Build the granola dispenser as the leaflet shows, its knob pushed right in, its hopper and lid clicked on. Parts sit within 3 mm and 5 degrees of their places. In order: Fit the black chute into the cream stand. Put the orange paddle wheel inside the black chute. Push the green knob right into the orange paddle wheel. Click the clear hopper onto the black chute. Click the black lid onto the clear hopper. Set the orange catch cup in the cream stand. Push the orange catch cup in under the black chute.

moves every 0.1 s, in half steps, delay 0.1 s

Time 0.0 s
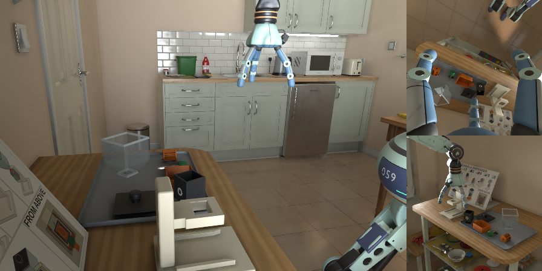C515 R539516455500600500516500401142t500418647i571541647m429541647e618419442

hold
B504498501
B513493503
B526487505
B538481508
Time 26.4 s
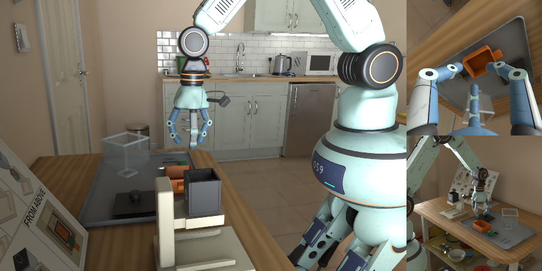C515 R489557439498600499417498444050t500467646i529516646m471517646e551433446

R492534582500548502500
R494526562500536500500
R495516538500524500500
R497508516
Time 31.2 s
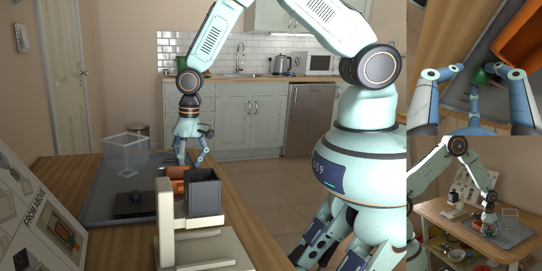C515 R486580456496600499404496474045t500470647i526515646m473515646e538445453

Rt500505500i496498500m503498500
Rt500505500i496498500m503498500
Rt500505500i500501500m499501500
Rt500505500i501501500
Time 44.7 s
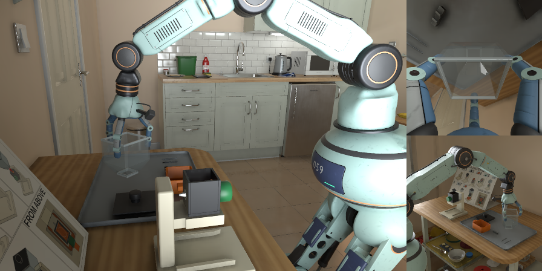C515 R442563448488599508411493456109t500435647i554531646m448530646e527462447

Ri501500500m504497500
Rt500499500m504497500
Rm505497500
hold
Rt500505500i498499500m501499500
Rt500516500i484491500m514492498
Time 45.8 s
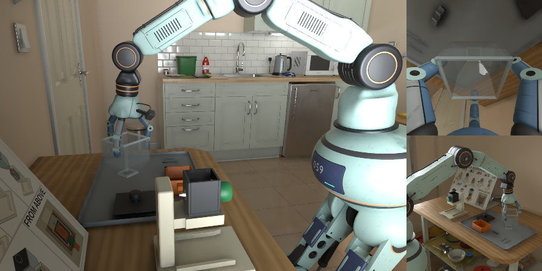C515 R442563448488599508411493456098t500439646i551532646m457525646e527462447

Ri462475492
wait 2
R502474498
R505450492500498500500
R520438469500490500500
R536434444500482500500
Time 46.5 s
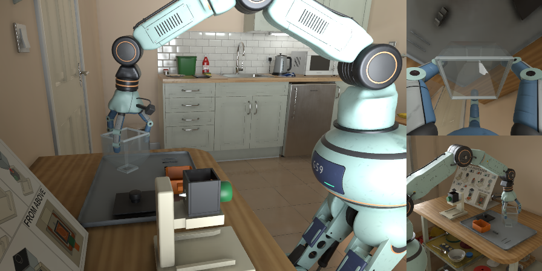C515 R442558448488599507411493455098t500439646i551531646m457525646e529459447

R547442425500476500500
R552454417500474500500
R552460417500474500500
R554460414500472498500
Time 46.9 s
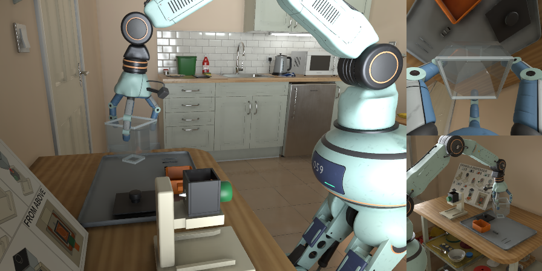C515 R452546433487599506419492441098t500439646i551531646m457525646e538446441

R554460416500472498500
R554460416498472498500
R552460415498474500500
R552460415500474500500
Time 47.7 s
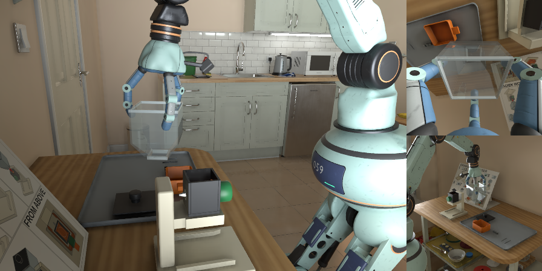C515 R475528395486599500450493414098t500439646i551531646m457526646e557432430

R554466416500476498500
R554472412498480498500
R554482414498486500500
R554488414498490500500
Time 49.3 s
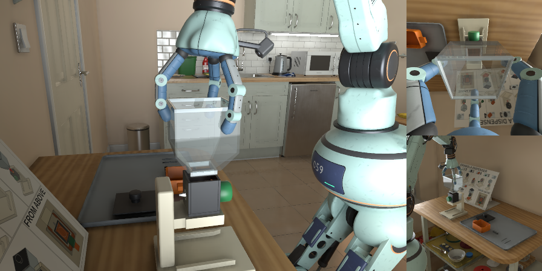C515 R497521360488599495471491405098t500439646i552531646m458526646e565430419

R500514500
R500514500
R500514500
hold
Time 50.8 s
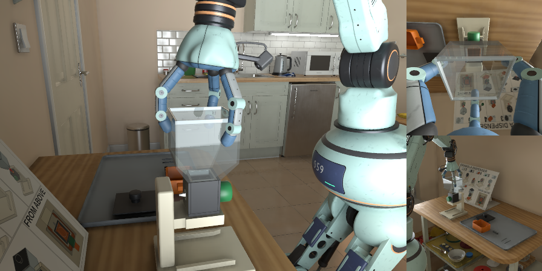C515 R497526359487599494471491405097t500440646i552532646m459526645e564431417

R498536500
R498526500
R500512500
R500500500
R500488500
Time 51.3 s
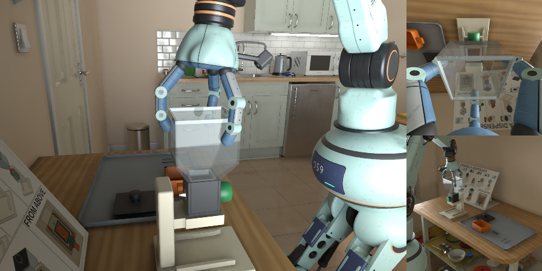C515 R497525359488599494471491405097t500440646i552532646m459526645e564431418

R502484502
R502482502
hold
hold
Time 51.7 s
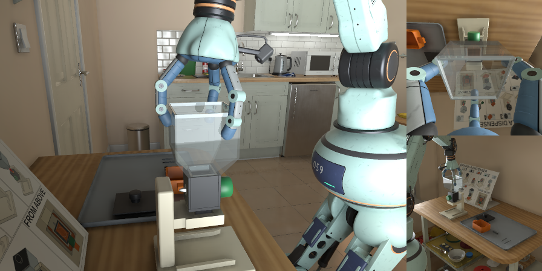C515 R497523360488599494471491405097t500440646i552532646m458525646e565430418

hold
R500504500
R500508500
R500510500
R500508500
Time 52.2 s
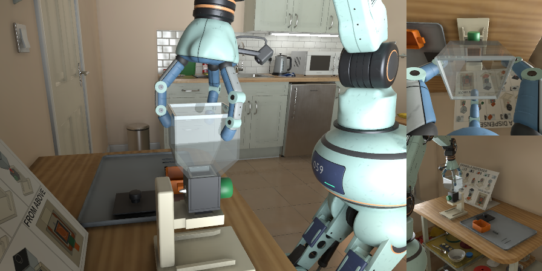C515 R497524359488599494471491405097t500440646i552532646m458525646e565431418

Ri462476493m534481490
hold
R502498502
hold
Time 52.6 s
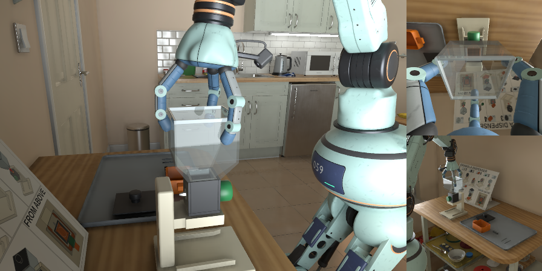C515 R497525359488599495471491405097t500440646i552532646m459525646e564431418

R502500500t500523499i471481497m526485494
R500500500t500508500i490493500m509495499
Rt500499500i501500500m499500500
Rt500497500i502502500m497501500
Rt500495500i503502500m496502500
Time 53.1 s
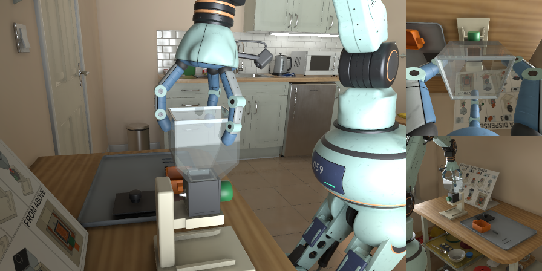C515 R497525359488599495471491405101t500438646i554533646m457526646e564431418

Rt500485499i513507500m479512500
Rt500484500i517509500m476513500
Rt500489500i511505500
Rt500497500i501500500m492503499
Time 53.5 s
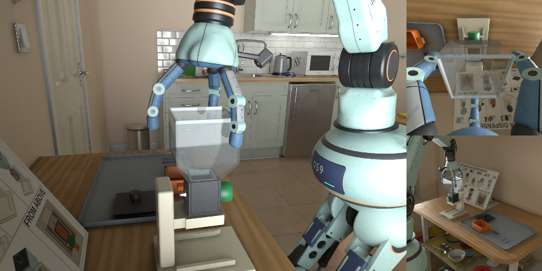C515 R497525359488599495471491405139t500422646i569541646m437538647e564431418

Rm498500500
Rt500501500
hold
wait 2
R504480500t500512500i489493500m511494500
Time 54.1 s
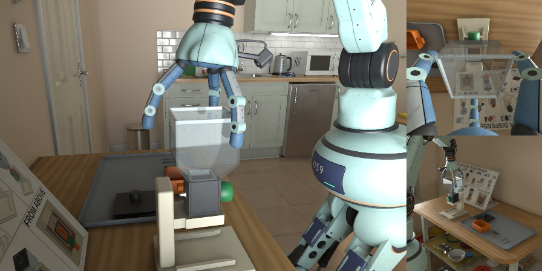C515 R497525359488599495471491405140t500422646i567539646m432539646e564431418

R506456502
R501436510t500510500i490494500m510494500
R490432523500500502500t500506500i490494500m510494500
R469450544500502504500t500505500i501500500m511494500
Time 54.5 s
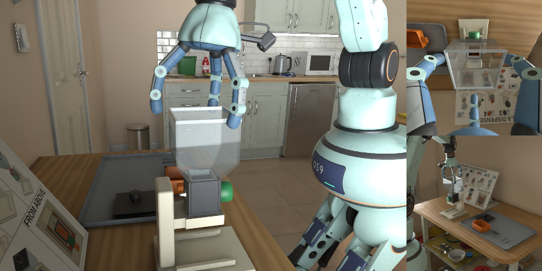C515 R497517360488599495471491405116t500434646i557533647m443533647e566429420

R449478563500502504500t500505500m510494500
R439494570500500504500t500506500m510494500
R439500572500500506500t500508500i502501500m510494500
R439504572500502506500t500509500m510494500
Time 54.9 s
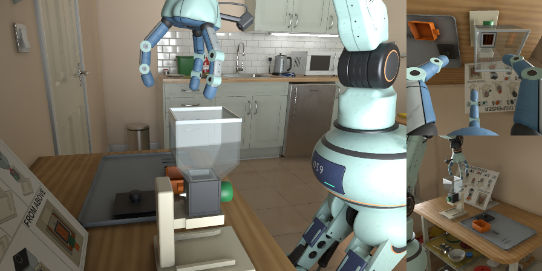C515 R486510374485599494471490405100t500442646i557533647m457525647e565427427

R439506572499502508500t500508500m510494500
R441518568501502508500t500507500m510494500
R445536564501500508500t500506500m510494500
R454556553499500508500t500510500m505498500
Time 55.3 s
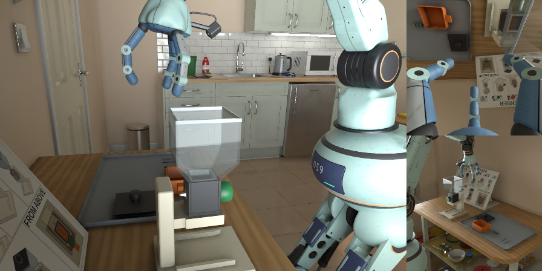C515 R473513390479598494470488405085t500452646i557533647m469518647e560429431

R463572539499502508500t500511500m504498500
R474582526500502506500t500512500
R481590519500500506500t500505500i499499500
R485590515499500508500t500506499i487493501m510494497
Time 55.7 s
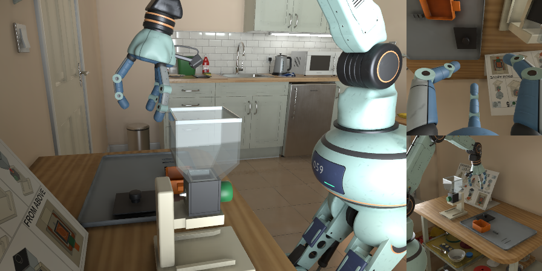C515 R465529398475597493470486406072t500465647i557533647m474515647e554433432

R487592515499502508500t500504500i496498500m501500500
R487592515500502506500t500504500i490495499m498501500
R487590513500500506500i491495499
R487588513500500506500i490494500
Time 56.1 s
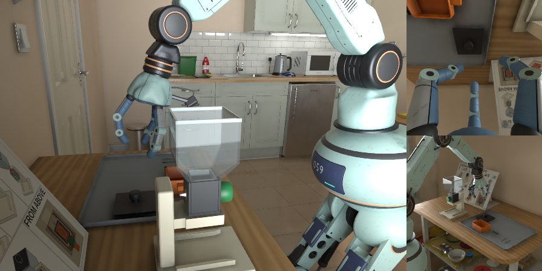C515 R462547401471595493470484406061t500469646i550529647m476514646e548438431

R487586513500502506500i489494500
R489566509i490494500
R493550508500500504500i490494500
R496526504i490494500
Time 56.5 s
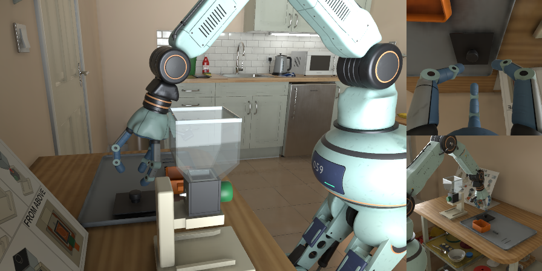C515 R460565403467594493470483406053t500470646i537521647m474515646e541447429

Rt500507498i492495498m509495497
Rt500517494i482489493m521488491
Rt500501500i497498500m502499500
Rt500493502i502501502m492505503
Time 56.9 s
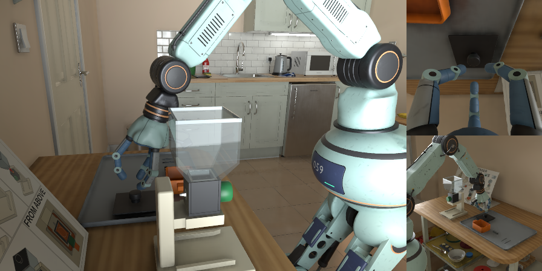C515 R459568404466594493470482406032t500477644i524514644m482510643e539448429

Rt500489504
Rm493504502
hold
R500502502
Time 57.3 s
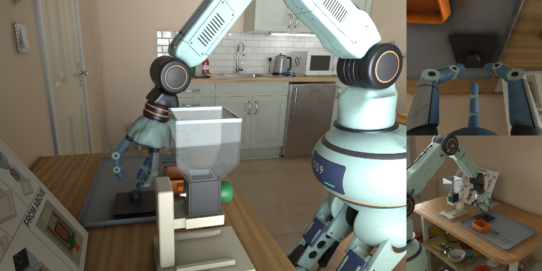C515 R459568404466594493470482406043t500470647i526514646m475515646e539448429

R502514502
R502528502500498498500
R502532502
R500532500
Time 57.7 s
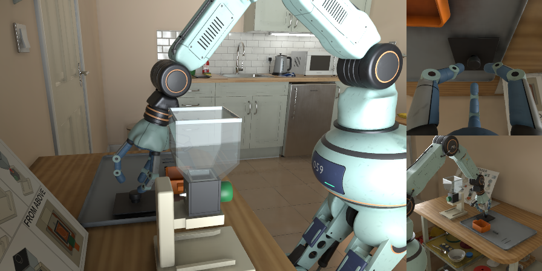C515 R459571404467594493471483406044t500470647i526515646m474515646e538450429

R500528500
R500524500
R500516500
R500512500
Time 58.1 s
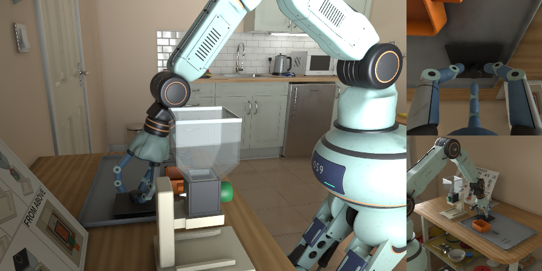C515 R459578404467594493471483406044t500470647i526515646m474515646e535454428

hold
hold
hold
Rt500505500i496498500m504498500
hold
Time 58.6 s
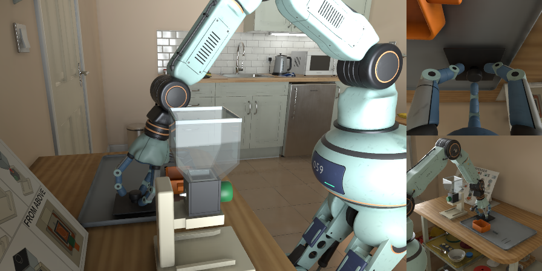C515 R459578404467594493471483406043t500470647i526515646m474515646e535455428

Rt500506500m504498500
Rt500505500i496498500m504497500
Rt500505500i496498500m504497500
Rt500505500m504497500
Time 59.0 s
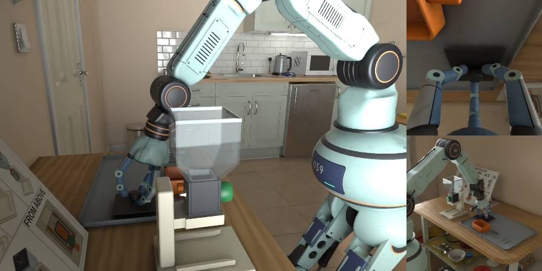C515 R459579404467594493471483406031t500478647i521512646m479512646e535455428

Rt500505500i496498500m504498500
Rt500505498i495497498m506497498
Rt500514493i482489491m518489490
Rt500523487i472483481m529483480
Rt500525485i469482477m531482477
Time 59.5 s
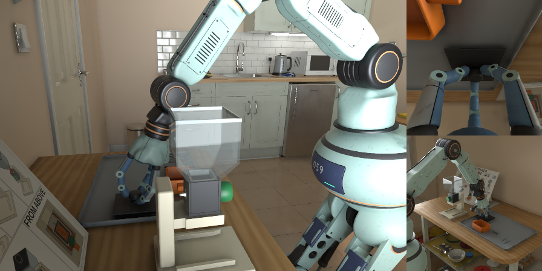C515 R459579404467594493471483406025t500482646i519511646m482511646e535455428

Rt500522487i472484481m528484481
Rt500517491i478487487m521487487
hold
hold
R500478500
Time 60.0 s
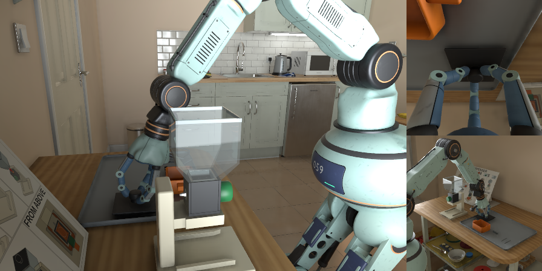C515 R459579404467594493471483406024t500482646i518511646m482510646e535455428

R500452500
R502428500
R502412500t500518491i476486486m523487486
R502402498t500521489i474484483m526485483
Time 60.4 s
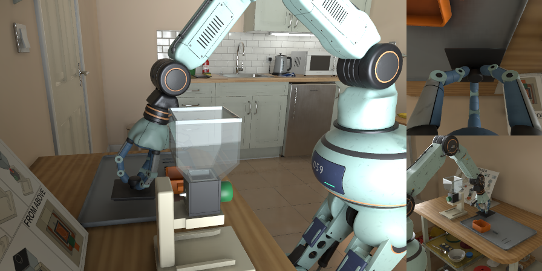C515 R459567404467594493471483406024t500482646i518511646m482510646e539449429

R502398496t500523487i471483480m529484480
R509402491t500524486i470482478m530483479
R513402485
R522408477502498500500
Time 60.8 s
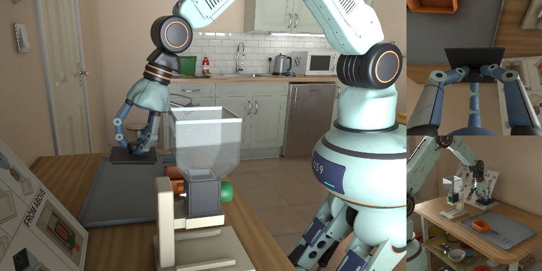C515 R461545403467594493471483406023t500482646i518510646m483510645e548438432

R526412470
R533414462
R537418457
R544426451
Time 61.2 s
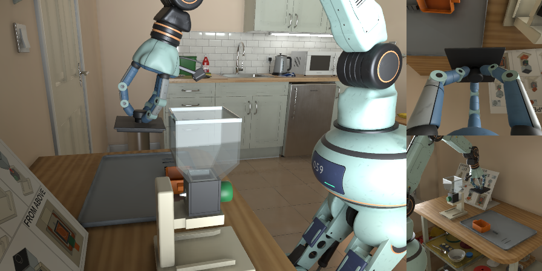C515 R467526396467594493472483405023t500482646i518510646m483510645e558430432

R548436445500498500500
R555446436
R559456430
R561472428
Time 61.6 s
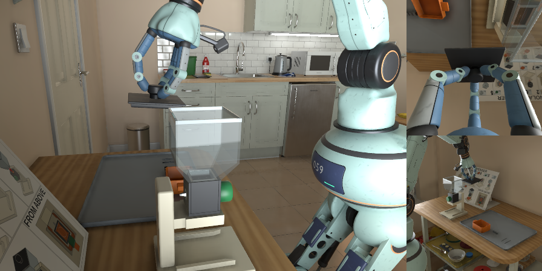C515 R478512383466594493473483405023t500482646i518510646m483510645e568424431

R561484428
R561494428
R561498428
R548502443
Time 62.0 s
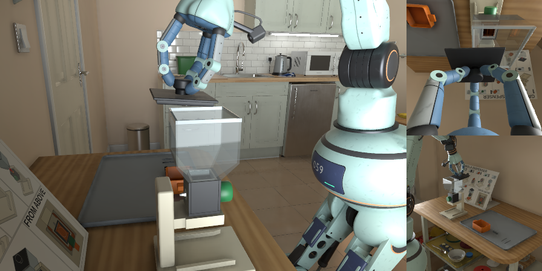C515 R492509367466594493473483405023t500482646i518510646m483510645e573422428

R535502458
R518500479
Ri469483478m529483480
R500500500
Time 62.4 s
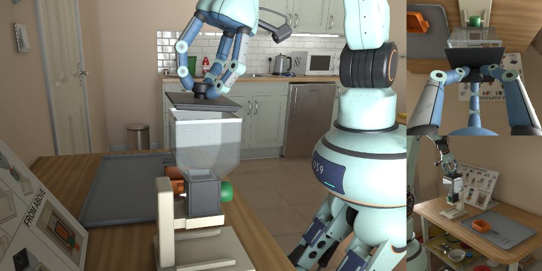C515 R498509359466594493473483405023t500482646i518510646m483510645e575422424

R500500500498500500500
R500500500
hold
hold
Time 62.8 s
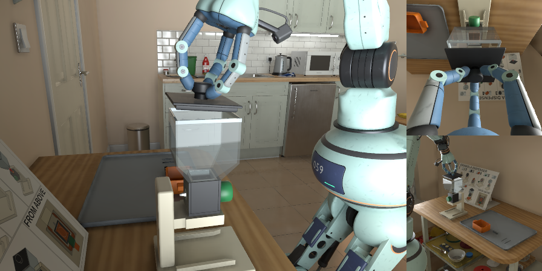C515 R498509359467594492473483405023t500482646i518511646m483510645e575422425

R502504502501502492500
R502508502503504484500
R500510502503502488500
R500510500
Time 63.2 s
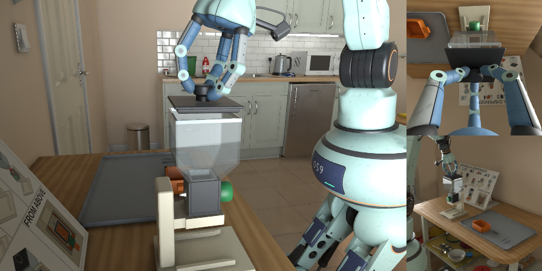C515 R499511360473596494470486406023t500482646i518511646m483510645e574423424

R502510500
R502512500
R500512500
R500512500
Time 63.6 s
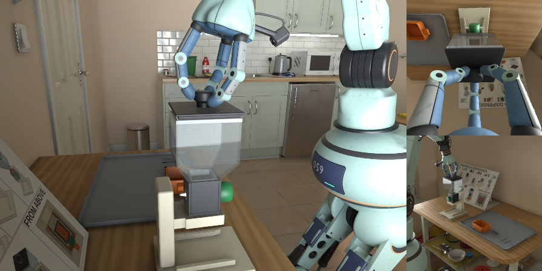C515 R499513360473596494470486406023t500482646i518511646m483510645e573424423

R500508500
hold
hold
R498512500
R498520500
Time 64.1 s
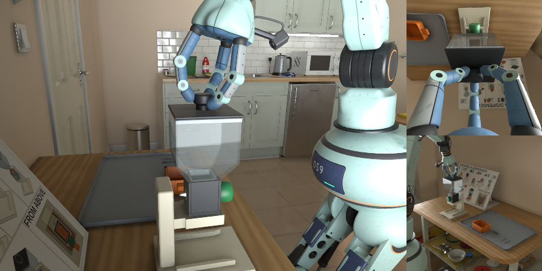C515 R499514360473596494470486406023t500482646i518511646m483510645e573424423

R496524498
R496530498
R496532498i471482479m529483479
R496532498
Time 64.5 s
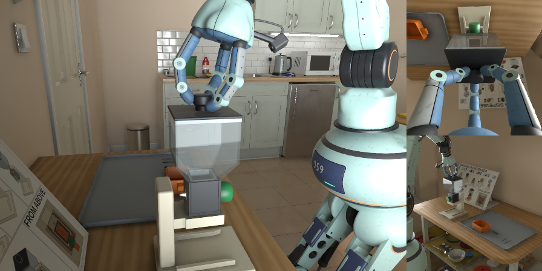C515 R498515360472596493471485406023t500483645i518511645m483511645e572425422

hold
hold
R496520498
R498510498
R500498498
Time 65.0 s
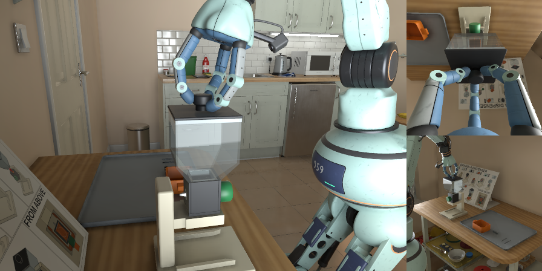C515 R498515360473596494471486406023t500483645i518511645m483511644e572425422

R502488498
R502484500
R502482500t500522488i473484482m526485483
R500488500t500524486i470483479m529483480
